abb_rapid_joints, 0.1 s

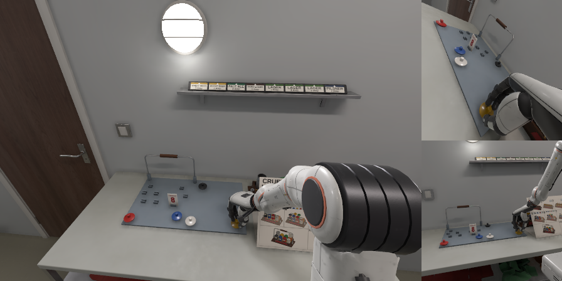R joints 1 18 124 65 24 -104, 590 83 49, -1 0 -100, 84 54 -1, 21, tips 22 45 177, 34 87 178, 9 87 178, -14 57 94, -30 55 85. Torso joints 572. Base. Camera 32 164 785, 87 7 -49, 8 -100 0
MoveAbsJ [0.8,17.5,124.0,65.3,23.6,-103.9], vmax, fine, tool0;
g_MoveTo 20.6;
Set_thumb [21.5,45.3,176.5];
Set_index [33.8,87.2,178.0];
Set_middle [8.7,87.3,178.1];
Set_ring [-14.0,57.2,93.7];
Set_little [-30.5,55.1,84.7];
Set_torso [571.9];
Set_base [0.0,0.0,0.0];

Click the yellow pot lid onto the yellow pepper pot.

MoveAbsJ [0.8,17.1,123.9,63.9,23.8,-102.5], vmax, fine, tool0;
g_MoveTo 20.5;
Set_thumb [21.5,45.4,176.5];
Set_index [33.8,86.9,178.0];
Set_middle [8.7,87.2,178.1];
Set_ring [-14.1,56.9,93.9];
Set_little [-30.1,55.1,84.7];
Set_base [0.0,0.1,0.0];
